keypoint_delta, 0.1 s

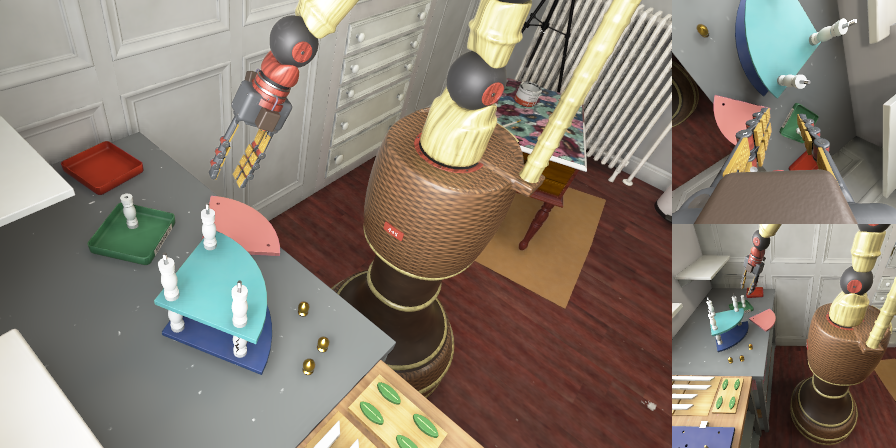R -128 592 717, -38 91 -18, -82 -42 -39, 44. Base. Camera 1628, 10 70 71, 99 -14 0

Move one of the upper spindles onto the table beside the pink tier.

R470481462538504518533524511
